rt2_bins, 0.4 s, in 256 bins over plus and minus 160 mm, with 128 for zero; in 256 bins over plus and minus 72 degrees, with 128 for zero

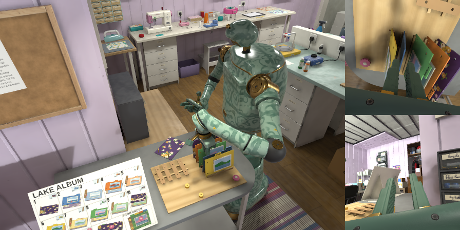R 395 -64 154, 68 56 46, 56 -81 15, 25. L 359 354 163, -12 -10 -99, 24 -97 7, 12. Base. Camera 566 1094 936, -7 -81 -59, -99 13 -7

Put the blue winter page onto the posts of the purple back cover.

0 128 128 128 128 128 128 197 127 123 110 131 129 128 226 128 128 128
